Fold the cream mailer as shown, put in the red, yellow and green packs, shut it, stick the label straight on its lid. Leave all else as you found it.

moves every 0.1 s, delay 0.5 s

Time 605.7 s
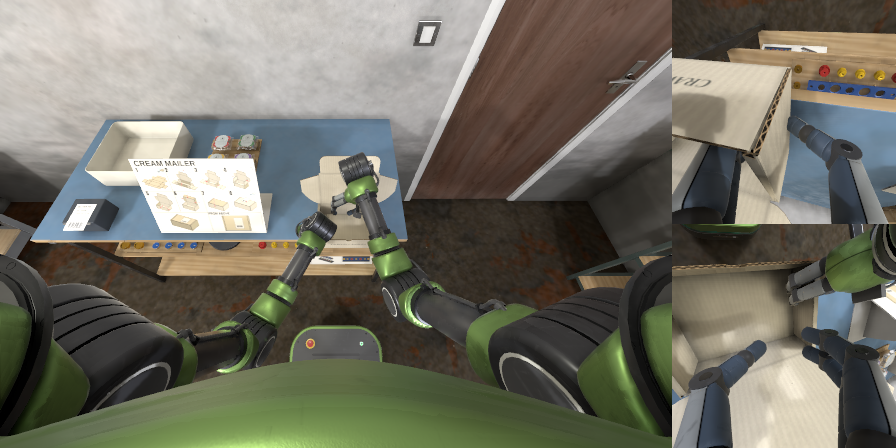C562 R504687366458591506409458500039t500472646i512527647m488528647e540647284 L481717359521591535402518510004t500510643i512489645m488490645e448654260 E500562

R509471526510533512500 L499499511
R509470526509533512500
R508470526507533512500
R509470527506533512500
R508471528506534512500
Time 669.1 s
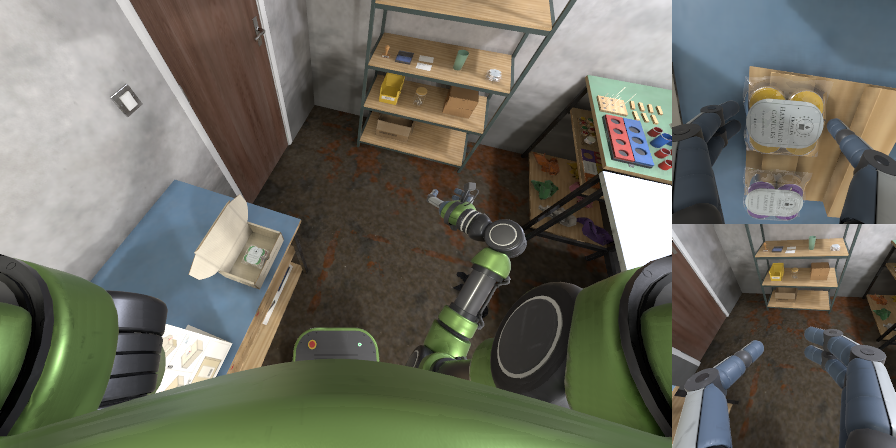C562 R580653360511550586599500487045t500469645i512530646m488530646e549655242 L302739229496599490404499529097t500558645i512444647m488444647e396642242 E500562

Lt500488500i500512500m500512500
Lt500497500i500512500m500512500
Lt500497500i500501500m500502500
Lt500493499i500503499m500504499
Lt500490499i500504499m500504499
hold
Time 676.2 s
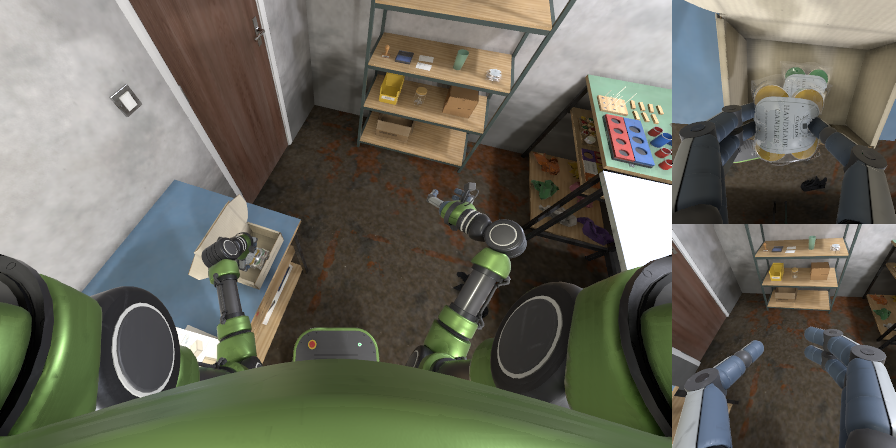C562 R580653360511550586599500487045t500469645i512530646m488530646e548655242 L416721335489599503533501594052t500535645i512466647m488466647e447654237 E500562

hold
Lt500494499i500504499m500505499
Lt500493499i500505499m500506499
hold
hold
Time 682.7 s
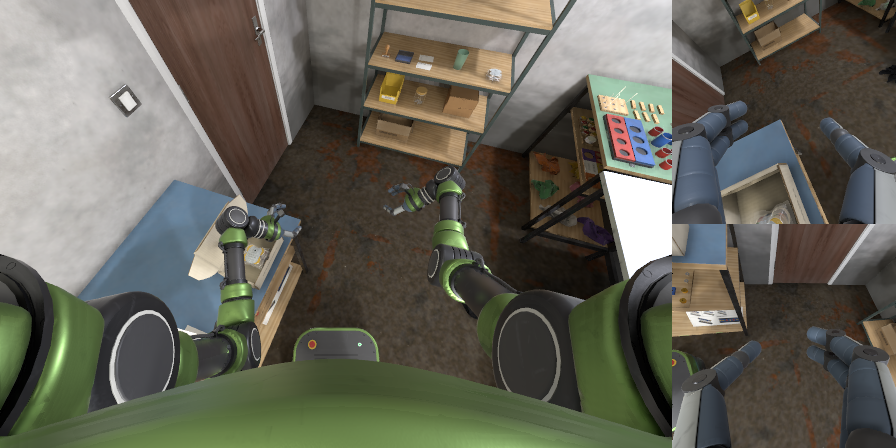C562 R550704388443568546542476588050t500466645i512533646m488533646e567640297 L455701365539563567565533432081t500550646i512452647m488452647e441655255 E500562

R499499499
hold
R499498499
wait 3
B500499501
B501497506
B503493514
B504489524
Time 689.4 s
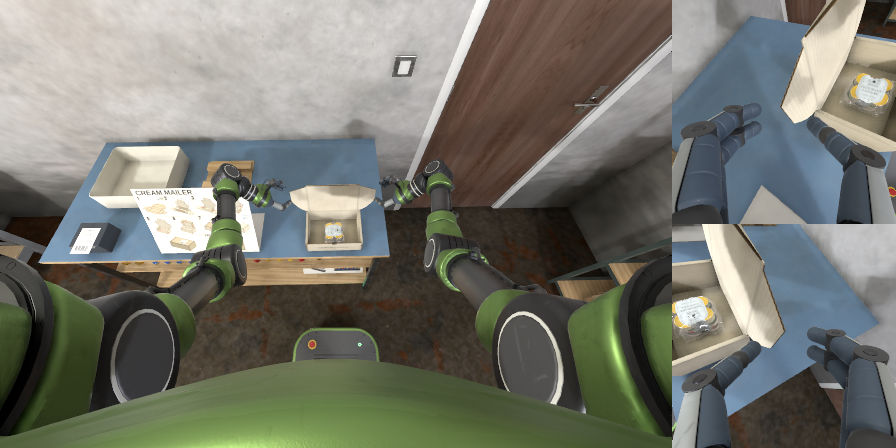C562 R542702397441565549539469587050t500466645i512533646m488533646e565637303 L447702393554567551546527416050t500534645i512467647m488468647e430640297 E500562

R486513498t500501500i500498500m500499500 L513513500t500492498i500507499m500507499
Rt500504499i500496499m500497499 L507507499t500503501i500498501m500498501
Rt500498500i500499500m500501500 Li500498501m500497501
R499499498
Rt500498501m500501501
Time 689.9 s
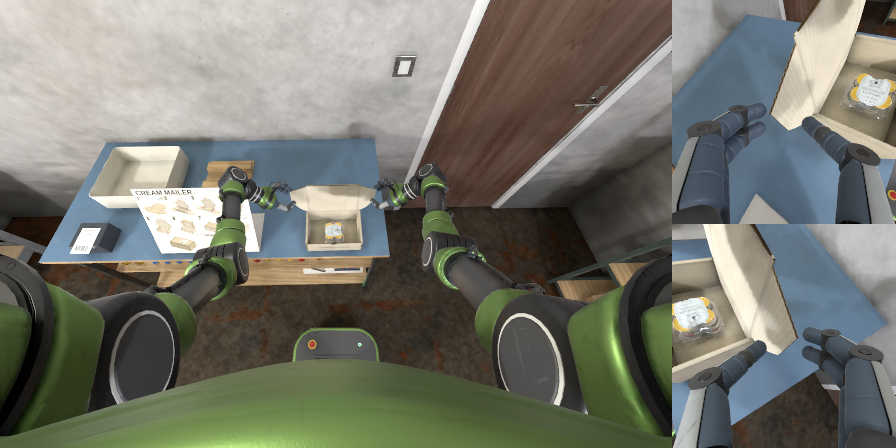C562 R537707396441565548539471587039t500472645i512529646m488527646e563636304 L452707393554567550546526415037t500527645i512473646m488474647e431640299 E500562

hold
Rt500503500i500497500m500496500 Lt500496500i500504500m500505500
Rt500505500i500496500m500495500 Lt500495500i500505500
Rt500505500i500496500m500495500 Li500505500m500505500
Rt500505500i500496500m500495500 Lt500495500i500505500m500505500
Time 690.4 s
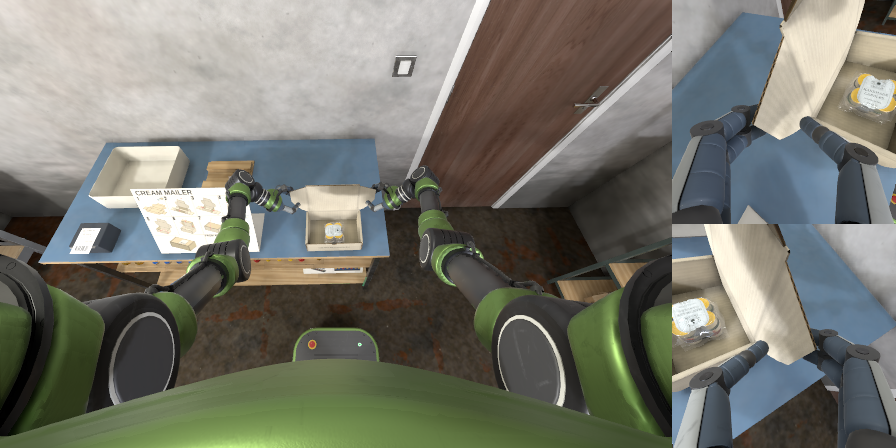C562 R534711396441566548539471587035t500474645i512526646m488526646e562635306 L455711393554567550546526415035t500527645i512475647m488475647e432639300 E500562

Rt500505500i500496500m500495500 Lt500495500i500505500m500505500
Rt500505500i500496500m500495500 Lt500495500i500505500m500505500
Rt500505500i500496500m500495500 Lt500495500i500505500m500505500
Rt500505500i500496500m500495500 Lt500495500i500505500m500505500
Rt500505500i500496500m500495500 Lt500495500i500505500m500505500
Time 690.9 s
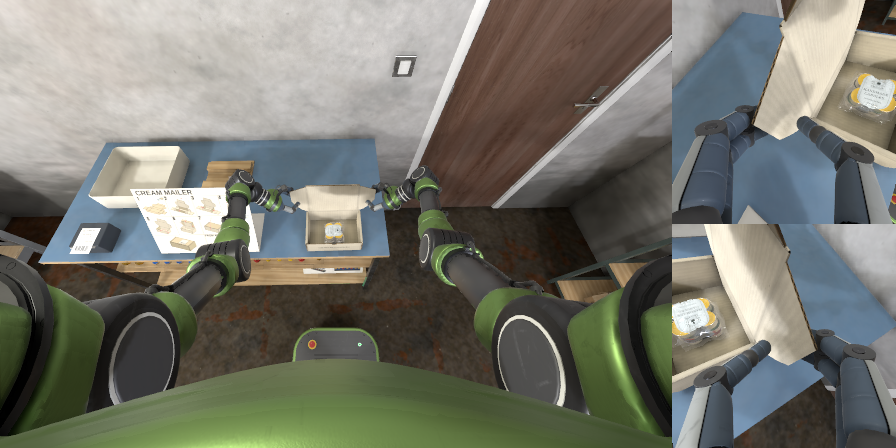C562 R533711396441566548539471588028t500477645i512523646m488522647e561635306 L455711393554567550546526415027t500523645i512479647m488479647e432639300 E500562

Rt500505500i500496500m500495500 Lt500495500i500505500m500506500
Rt500505500i500496500m500495500 Lt500495500i500505500m500506500
Rt500505500i500496500m500495500 Lt500495500i500506500m500506500
Rt500501500i500496500m500497500 Lt500501500i500506500m500501500
Rt500499499i500496500m500500499 L501499499t500495498i500504498m500505498
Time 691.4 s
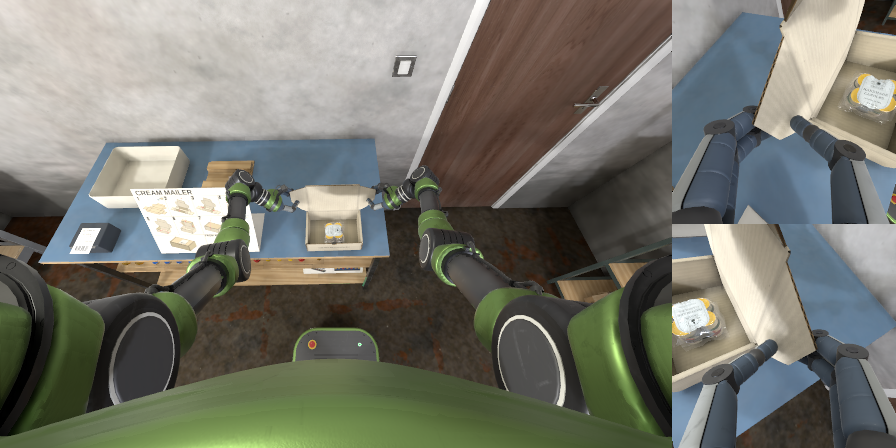C562 R533711396441566548539471588013t500485645i512517646m488514647e561635306 L455711393554567550546526415012t500515645i512486647m488486647e432639300 E500562

Rt500503499i500499500m500496499 Lt500489495i500508496m500509496
Rt500510496i500496498m500492497 Lt500484492i500510494m500512494
Rt500515494i500493497m500488496 Lt500486493
Rt500515493i500490496m500487495 Lt500486494i500511495m500512495
hold
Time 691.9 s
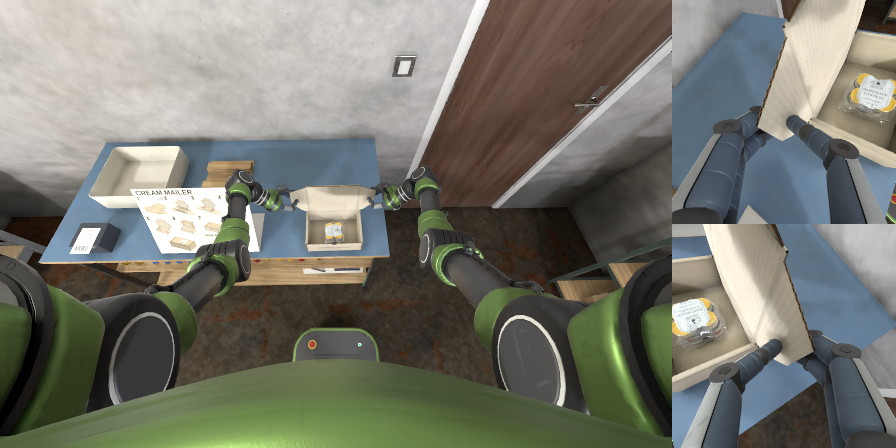C562 R533711396441566548539471588005t500489646i512512647m488510648e562635306 L455710393554567550546526415003t500512646i512491648m488491648e432639300 E500562

Ri500490496m500487494
hold
hold
hold
hold
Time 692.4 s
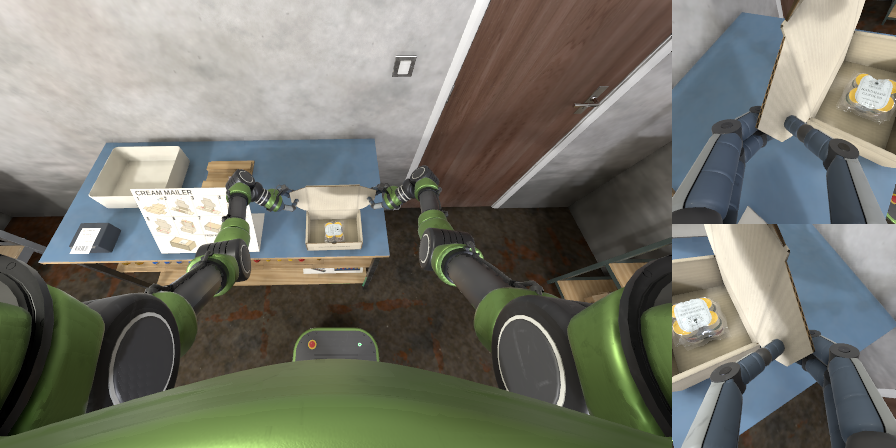C562 R533711396441566547539472588000t500492645i512510646m488508647e561635306 L455711393555567550546526415000t500509644i512492646m488492647e432639300 E500562

hold
hold
hold
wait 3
L499498498
hold
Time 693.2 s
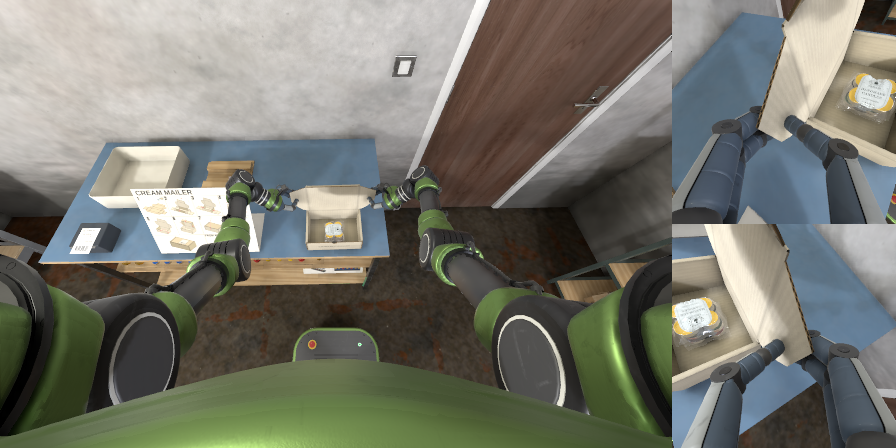C562 R533711396441566547539471588000t500492644i512510646m488508647e561635306 L455711393555567550546526415000t500509645i512492646m488492647e432639300 E500562

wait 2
R500498495499505499500 L500498496499496500500
R499498492497510499500 L501497492498491501500
R497497486494516498500 L503497487496484501500
R496496482493521499500 L505496482495479501500
R494496480492524500500 L507496481493476500500
R493496480492525501500 L508496481493475498500
R491497481492525502500 L510496483493475497500t500487494m500514494
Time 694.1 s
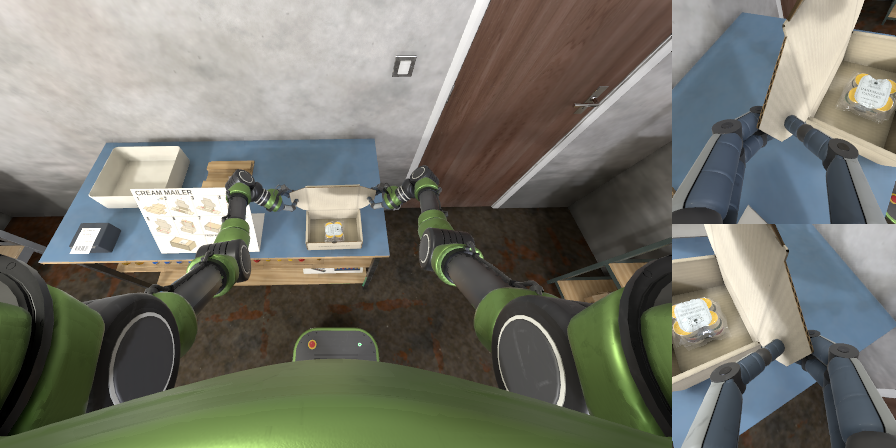C562 R533711396442566548540472587000t500492644i512510646m488508647e561635305 L455710393554567550546526415000t500509645i512492646m488492647e432639299 E500562

R490498483493525504500t500511495i500492496m500485493 L512498483494475495500
R488499484494525506500 L513499485495476494500
R487499485495525507500 L514499485496476493500
R486499486497525507500 L515499487497475492500
R485500487498525507500 L515499488498475493500
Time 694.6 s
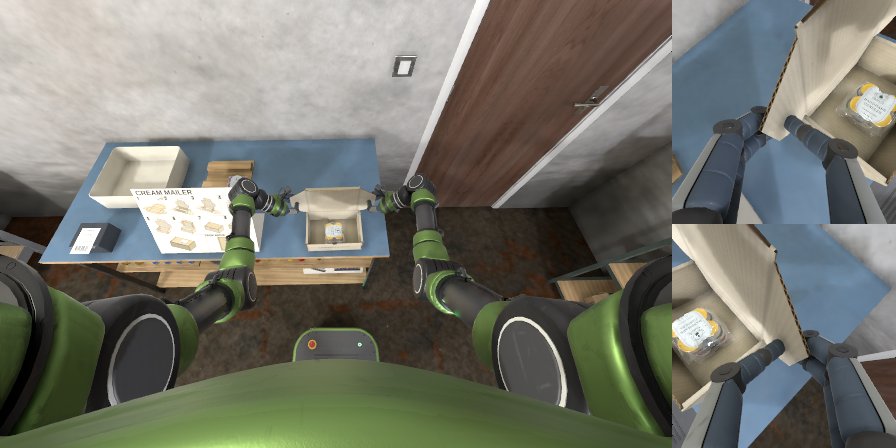C562 R532710390457572555562479576000t500493644i512508645m488509647e558646289 L456710388539572557567521429000t500508645i512493646m488491647e437648285 E500562

R485500488500525506500 L516500489500475494500
R485500490501525506500 L516500491501475495500
R485501491502526505500m500488495 L516500492502474495500
R484501493502525506500 L516500494503475494500
R484502493504524508500 L516502494505477492500
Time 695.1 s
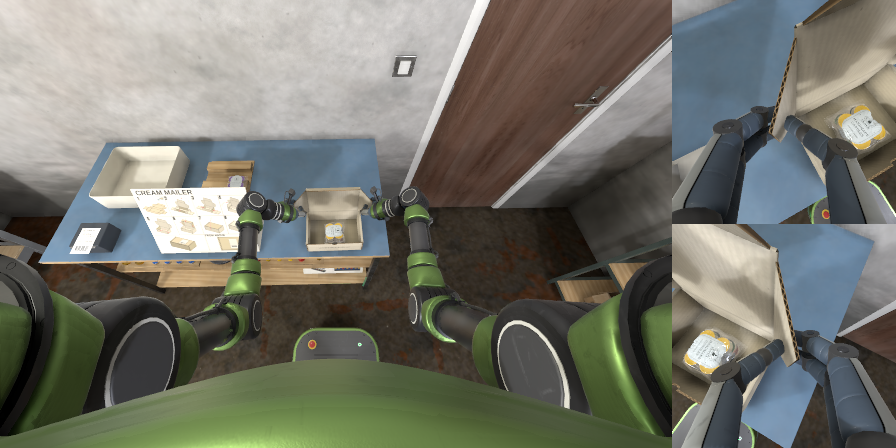C562 R529709385473575561585489551000t500493644i512508645m488508646e554651274 L461709382523575562589510455000t500508645i512493646m488492647e440653270 E500562

R485503493506521511500 L515503493508480490500
R487506490512515511500 L513506490513485490500
R491509487517509509500 L509509487517491491500
R495513483522505506500 L505513484522495495500
R498516482524502504500 L502515483524498498500
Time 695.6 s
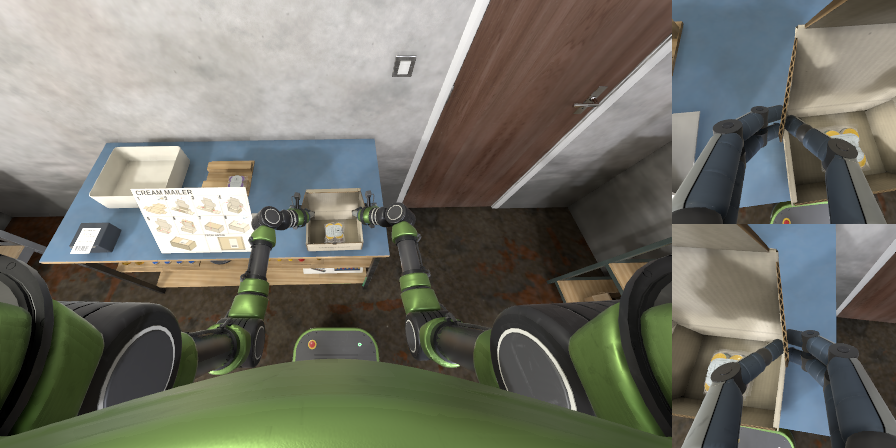C562 R524709382488573567597496522000t500493644i512508645m488507646e552654262 L466709380507574567599504485000t500508645i512493646m488493647e443655258 E500562

R500518482525501502500 L501518482525499500500
R501519483526500501500 L500519483525500501500
R502521485526500500500 L500520485526500501500
R502521487527500499500 L499520487526500502500
R503519490524500498500 L498518490524499503500
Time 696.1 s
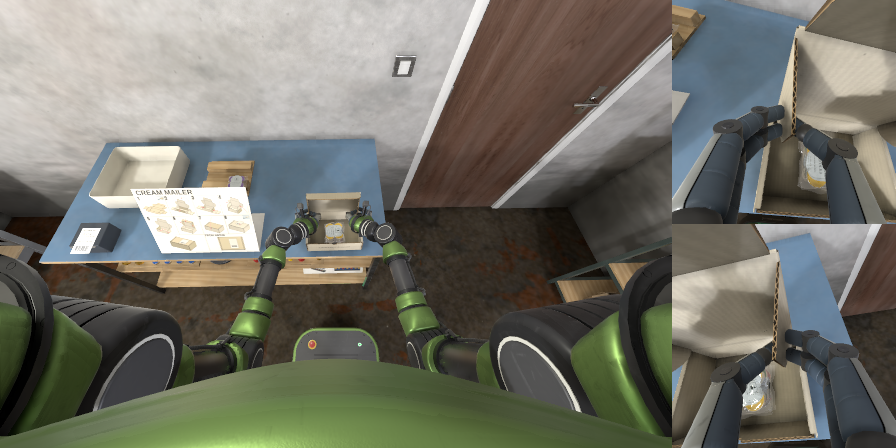C562 R519711379496563578600508499000t500492645i512508645m488507646e552655252 L471711377500563578599491507000t500508645i512493646m488493646e442655248 E500562

R503516492521501498500t500513494m500490496 L497515493520499503500
R503510495514501498500 L498509496514500502500
Li500508497m500510495
R501502499
L500499499501500500500
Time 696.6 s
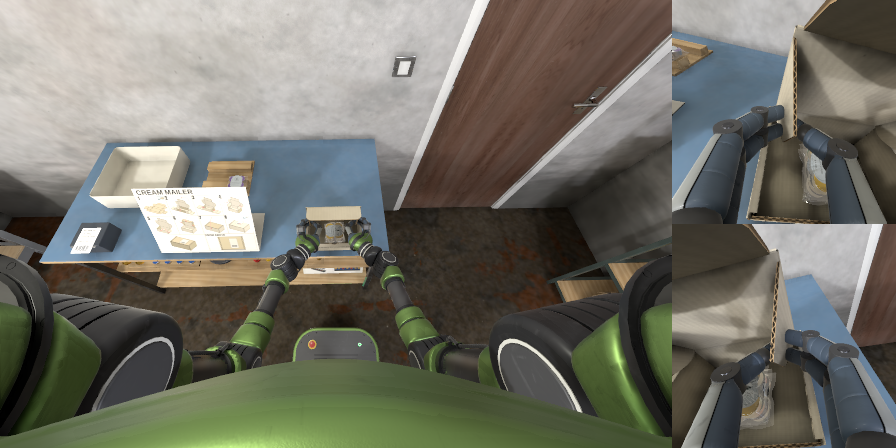C562 R519719373494530595599511502000t500492645i512508645m488507645e553655250 L471719371499530595599489504000t500509645i512493646m488494646e442655247 E500562

hold
hold
hold
hold
Rt500515492m500488495 Lt500489494i500506497m500509496
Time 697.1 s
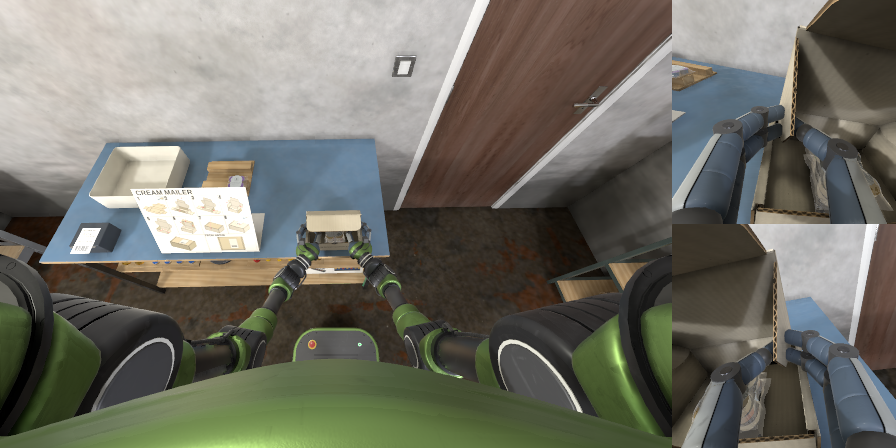C562 R520723370496512599600509503000t500492645i512508645m488507646e551655257 L470723368498512599600491503000t500508645i512494646m488493646e443655254 E500562

Rt500520488i500487494m500484492 Lt500496498i500503499m500503499
Rt500521488m500483492 Lt500501500i500499500m500499500
Lt500502500i500498500m500498500
Ri500487494 Lt500503500i500497500m500497500
Lt500504500i500496500m500496500
Lt500511500i500488500m500488500
Lt500518500i500477500m500478499
Lt500521500i500476500m500476499
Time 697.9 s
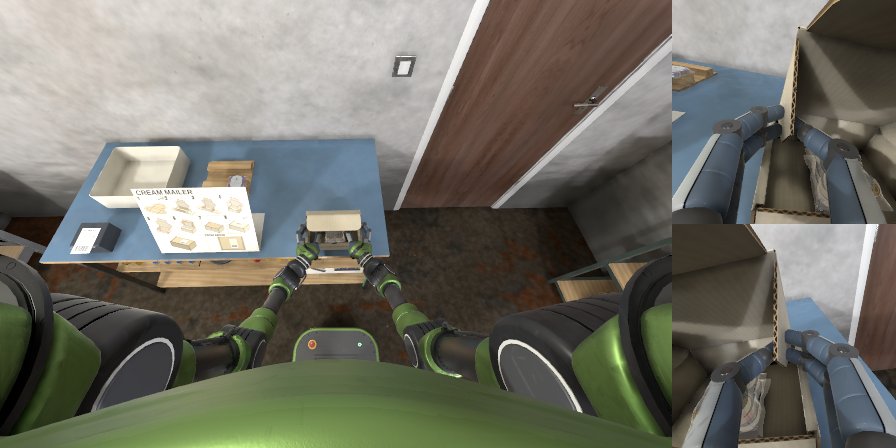C562 R520723370496512599600508503000t500493644i512508644m488507645e551655258 L470723369498512599600491503000t500509645i512493646m488492646e444655254 E500562

Li500484500m500482499
Li500493500m500493500
hold
Lm500502501
hold
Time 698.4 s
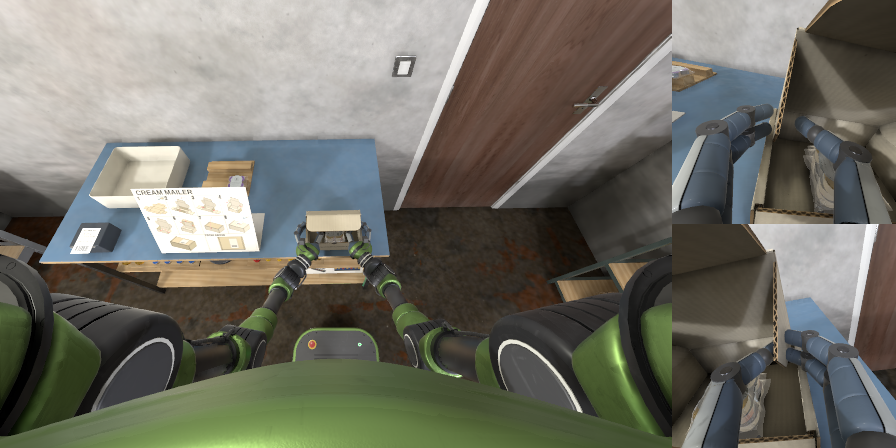C562 R520723370496512599600508503000t500493644i512508644m488507645e551655258 L470722369498511599600491503032t500524645i512476646m488475646e443655254 E500562

L500499498
L500499493
L500498486
L500496476
L500493467500501500500
L498485462502506503500
L496475462503513506500
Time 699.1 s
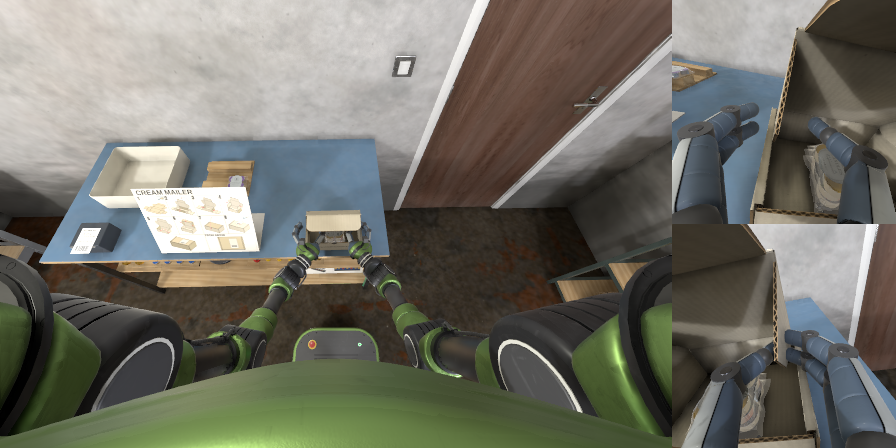C562 R520723370496512599600508503000t500493644i512508644m488507645e551655258 L470722369498511599600491503054t500536645i512465646m488465647e443655254 E500562

L496463463503521510500
L498455466501526514500
L502452473497528518500
L506453482493527522500
L511457496490524525500
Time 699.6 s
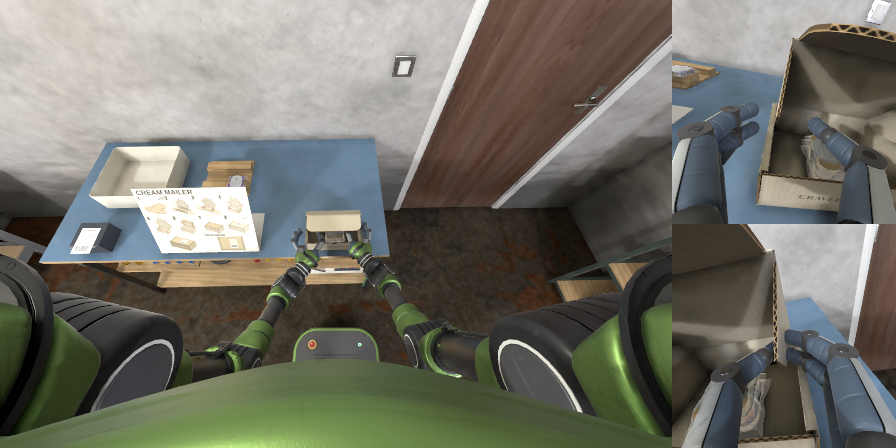C562 R520723370496512599600508503000t500493644i512508644m488507645e551655257 L470721360499512599600492502053t500536645i512465646m488465647e441655243 E500562

L515460509488521527500
L520466522487518528500
L524470530486516528500
L524477531487513525500
L522482528489510521500
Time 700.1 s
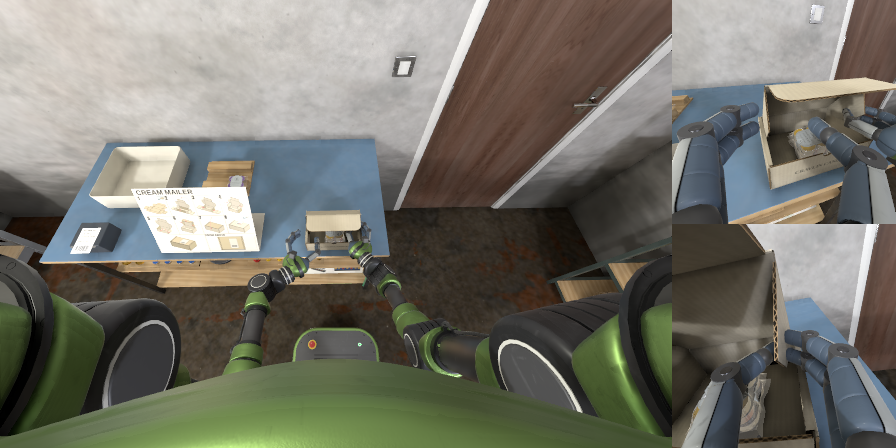C562 R520723371496512599600508503000t500493644i512507644m488507646e551655258 L471703348530514594594510469054t500536645i512465646m488465647e445652225 E500562

L516493519493506515500
L510503512498504510500
L505516504503504505500
R500499499 L503524501508505502500
L502527500513509502500
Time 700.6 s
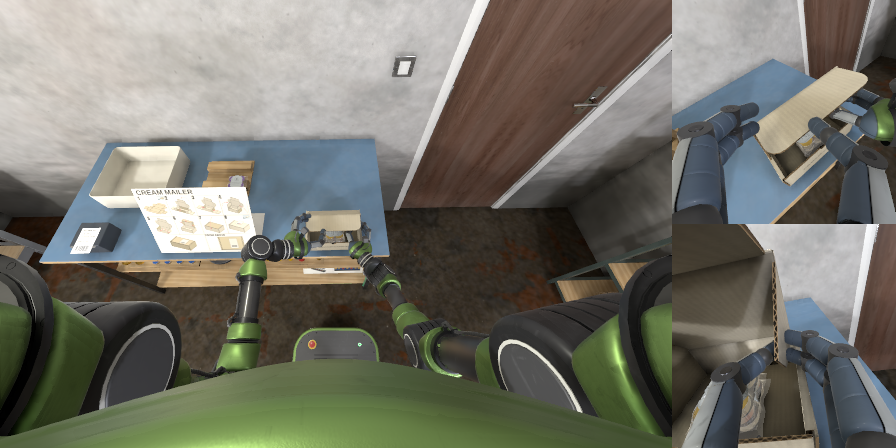C562 R520723371496512599600508503000t500493644i512507644m488507646e551655258 L480690355542544579574534442054t500536645i512465646m488465647e442654235 E500562

L502525502516513504500
L502524506516518505500
L503523510513520505500
L503521513507520505500t500501501
L502518513502518504500
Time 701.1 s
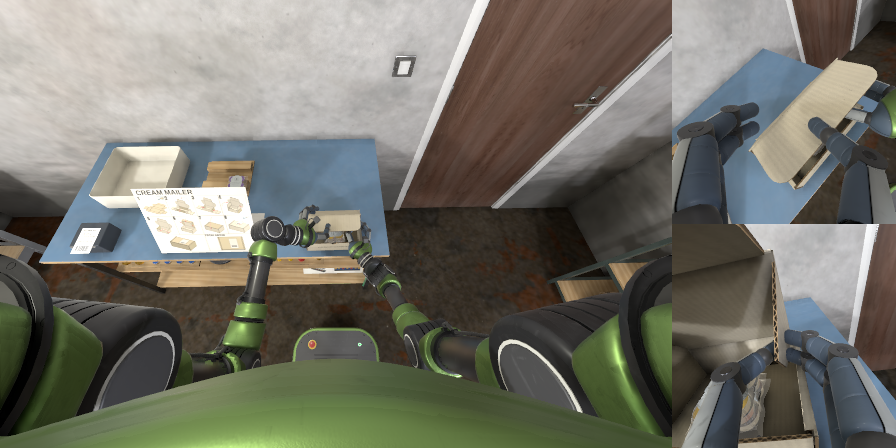C562 R520723370496512599600508503000t500493644i512507644m488507646e551655257 L484693360541552575564542436054t500536645i512465646m488465647e442655243 E500562

L502512509499512503500
Lt500503500
hold
Rt500521487 L500500499t500502500
hold
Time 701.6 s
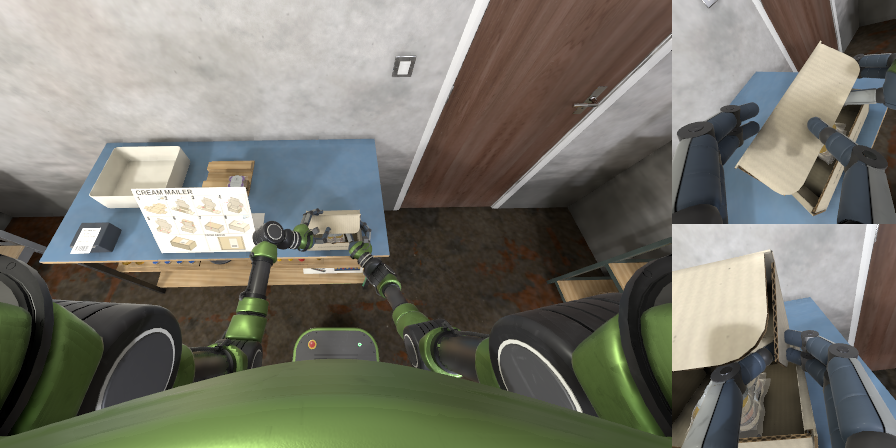C562 R520723370496512599600508503000t500493644i512507644m488507646e551655258 L486702363556540573546558433052t500534645i512465646m488465647e442655249 E500562

hold
Rt500512494i500493497m500490496
Rt500501500i500499500m500499500
Rt500499500i500501500m500501500
Rt500498500i500503500m500502500
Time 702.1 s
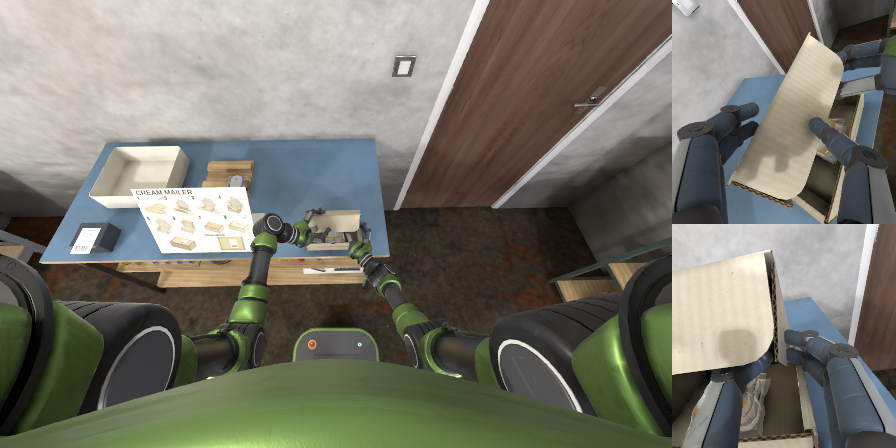C562 R520723370496512599600508503000t500493644i512507644m488507646e551655257 L486705365562542566537558428054t500536645i512465646m488465647e443655256 E500562

Rt500497499i500503499m500503499
Rt500492500i500508500m500508500
Rt500489501i500511501m500512500
Rt500491501i500510502m500512500
Rt500494501i500505502m500509500
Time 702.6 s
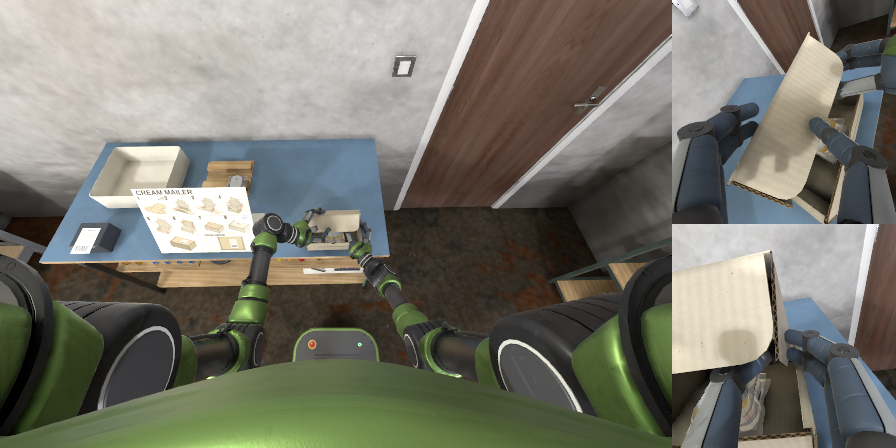C562 R520723370496512599600508503001t500491645i512509645m488509646e551655257 L486705365562542566537558427055t500537645i512465646m488465647e443655256 E500562

Rt500497500m500502500
Rm500498500 Lt500500501
Lm500501499
R500499496
R501499490
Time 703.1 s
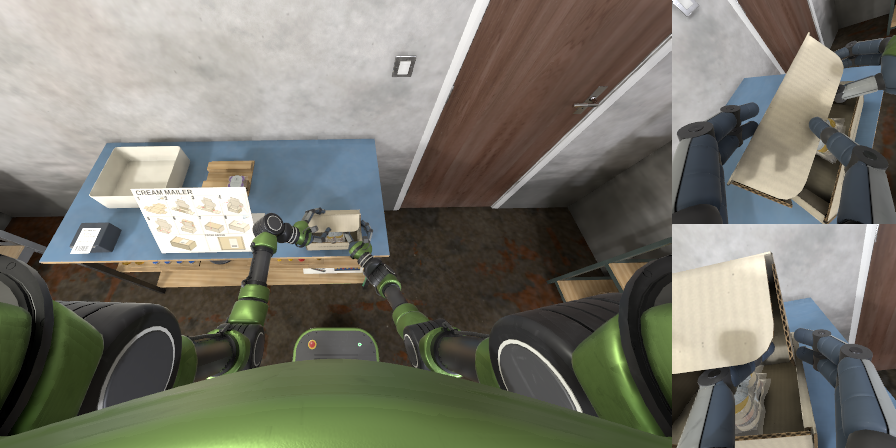C562 R520723370496512599600508503022t500481645i512519646m488521646e551655258 L486705365562542566537558427055t500537645i512465646m488465647e443655256 E500562

R501498480 L500500500501500500500
R502496469 Lt500500499
R505495459 L500502499m500501500
R510493452 L499505499
R515493449 L499510498
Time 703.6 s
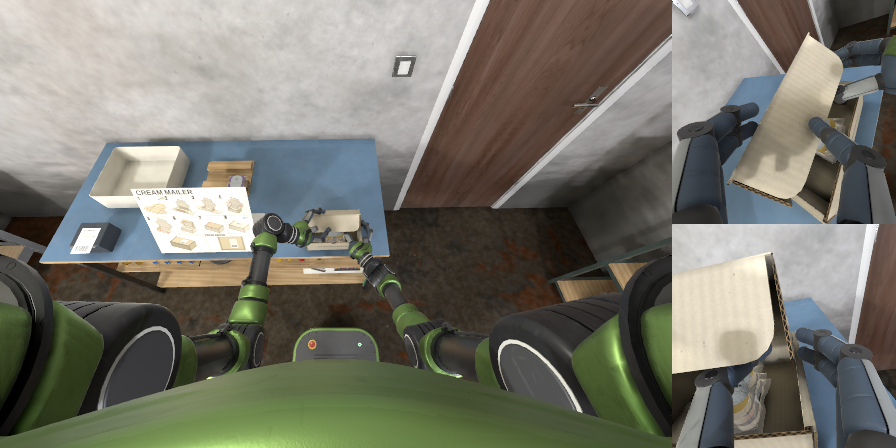C562 R520723370496512599600508503026t500478645i512521647m488522646e551655257 L486705365562543566537558427055t500536646i512465646m488465646e443655256 E500562

R519493448 L498515498t500499500
R519494452 L499518497
R516495462 L499519496
R511497474 L500520495m500502500
R506498486 L500520494
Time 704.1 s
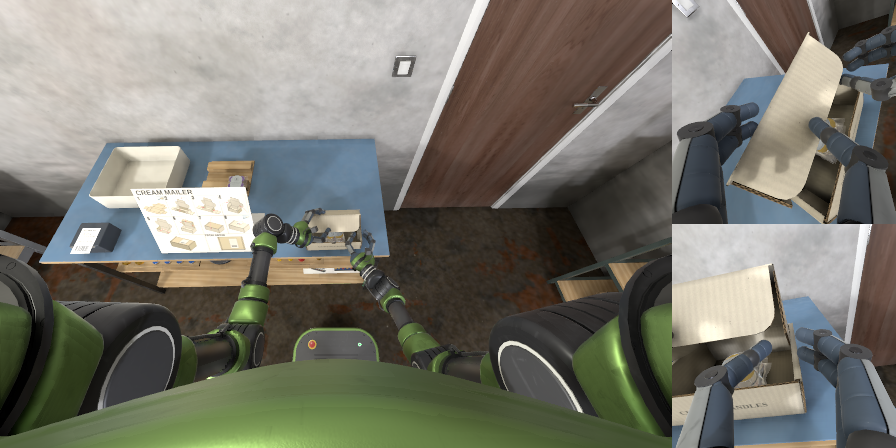C562 R521721358496512599600508503026t500478645i512521647m488522646e554655244 L486706365562542566537558428055t500536645i512465646m488465646e443655256 E500562

L500520493
L500519492
L500518492m500503500
L500517492m500502500
L500514494t500495500i500503500m500504500
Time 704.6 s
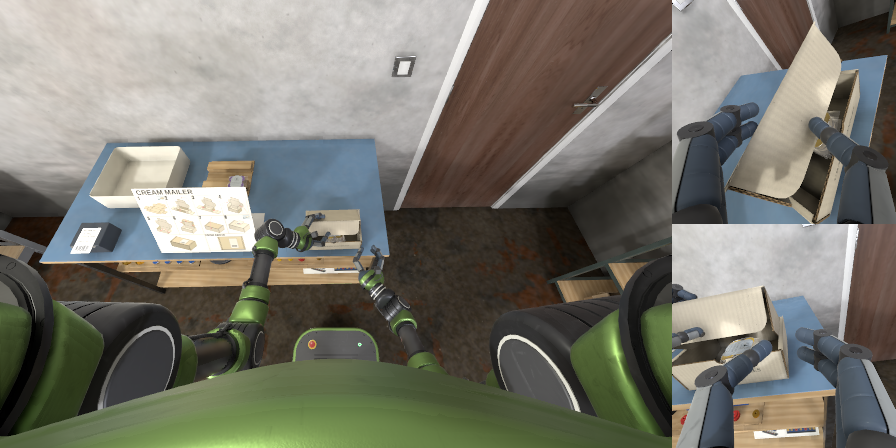C562 R528719341496512599600508503026t500478645i512521647m488522646e556652227 L486712364562542566537558428055t500536645i512465646m488464646e443655257 E500562

Lt500492499i500505500m500507500
L500505498t500490498i500507499m500511499
Lt500493499m500511499
Lt500496500i500501500m500510499
Lt500498500i500498500m500509499
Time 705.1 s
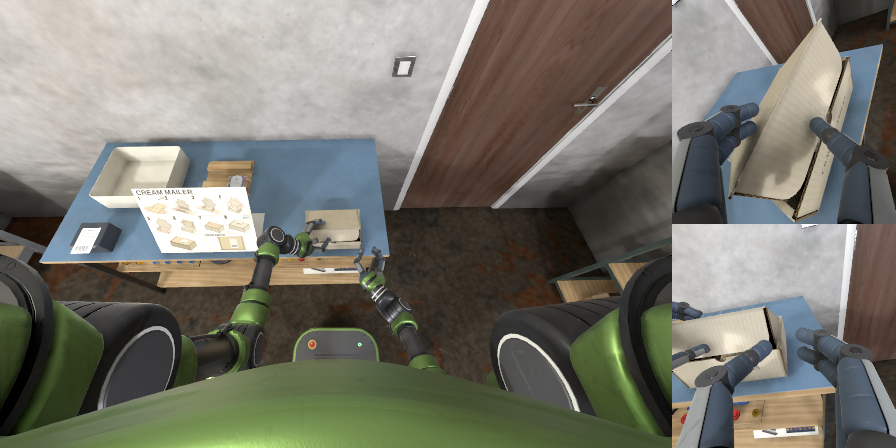C562 R528719340496512599600508503026t500478645i512521647m488522646e556652226 L486719361562542566537559428057t500537645i512465646m488462647e443655256 E500562

Lt500499500i500497500m500508499
L499503500499499500500t500501500m500507499
Li500498501m500507500
R500500501
Lt500498500i500501500m500509500
Lt500497500i500503500
Lm500510499
R499500500
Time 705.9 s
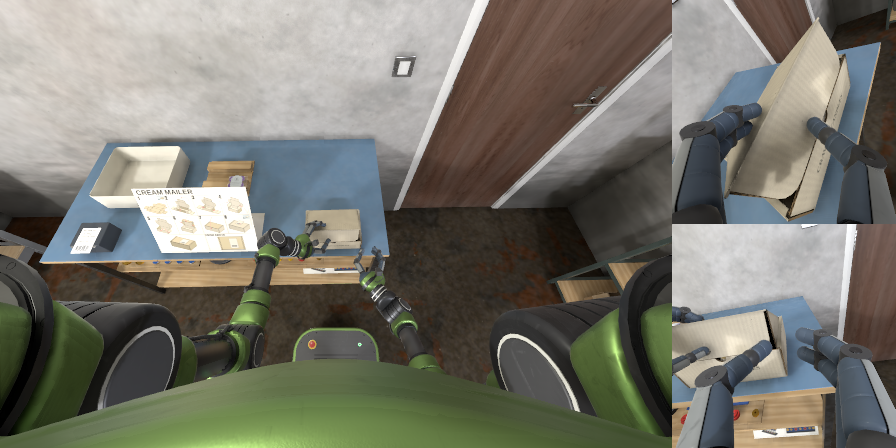C562 R528719340496512599600508503026t500478645i512521647m488522646e556652226 L486721360562542566537559428054t500534645i512468646m488458646e443655256 E500562

Lt500498500i500500499m500509500
Lt500497500m500512499
L499501501t500490498i500506499m500518498
L499499501t500481495i500513497m500525495
L498498502t500477493i500515496m500528494
L498498502t500479494i500515496m500529494
Lt500488498i500508499m500518497
L500499501t500497502i500501502m500512499
L500501501t500501503i500496503m500508500
